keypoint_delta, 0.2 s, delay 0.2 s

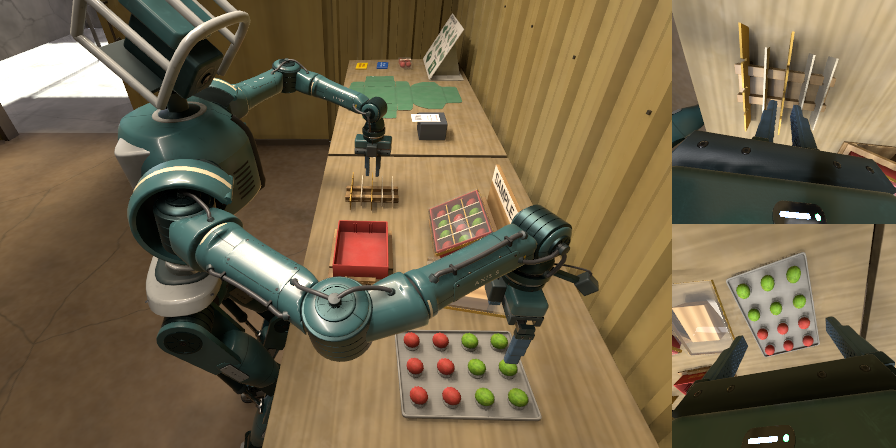R 265 559 408, -1 100 0, -10 0 -100, 110. L 93 648 1081, -1 100 0, 98 1 -19, 20. Base. Camera 746, -2 62 78, 100 4 0

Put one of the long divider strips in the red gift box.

R500500500 L502520512503499503502499496 B500500500
